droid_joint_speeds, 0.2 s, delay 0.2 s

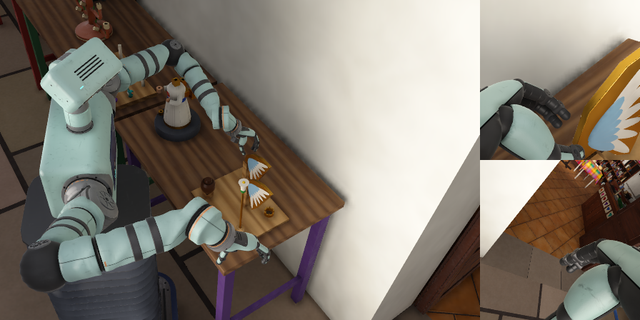R joints 42 128 -27 113 135 -67 36, 374 -423 490, 0 0 -100, 100 0 0, 81, tips 13 -10 103, 18 89 104, 3 90 105. L joints 71 61 -88 106 58 -73 131, 522 220 167, 9 -18 -98, -90 -44 0, 30, tips 13 -18 104, 20 -61 105, 5 -61 105. Torso joints 354. Base. Camera 221 -992 1433, 15 67 -73, 99 -15 6

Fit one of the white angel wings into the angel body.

[0.01, 0.01, -0.01, 0.00, 0.00, 0.01, -0.01, 0.00, 0.000, 0.000, 0.000, 0.000, 0.000, 0.000, 0.000, 0.000, 0.000, -0.10, -0.11, -0.01, -0.12, -0.13, 0.05, 0.02, 0.78, 0.000, -0.011, 0.000, 0.000, 0.018, 0.000, 0.000, 0.018, 0.000, 0.000, 0.000, 0.000, 0.00]
